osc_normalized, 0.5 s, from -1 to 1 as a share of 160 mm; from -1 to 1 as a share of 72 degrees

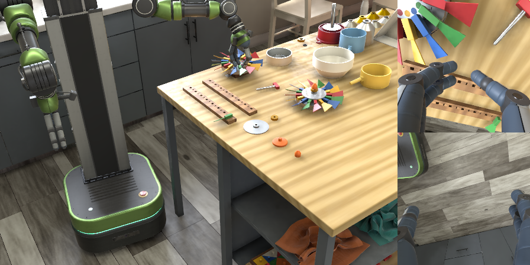R 659 -171 1046, 0 0 -100, 100 0 0, 126, tips 0 -75 146, 12 74 147, -12 74 147. L 260 629 921, 0 -2 -100, 91 42 -1, 19, tips 0 19 145, 12 -18 147, -12 -18 146. Base. Camera 1911 -129 1810, -78 26 -56, 35 93 -6

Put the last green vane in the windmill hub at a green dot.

[0.000, 0.000, 0.000, 0.000, 0.000, 0.000, -1.00, 0.000, 0.000, 0.000, 0.000, 0.000, 0.000, 0.000, 0.000, 0.000, 0.610, -0.416, 0.001, 0.001, 0.009, -0.080, 0.69, 0.000, 0.000, 0.000, 0.000, 0.000, 0.000, 0.000, 0.000, 0.000, 0.000, 0.000, 0.000]
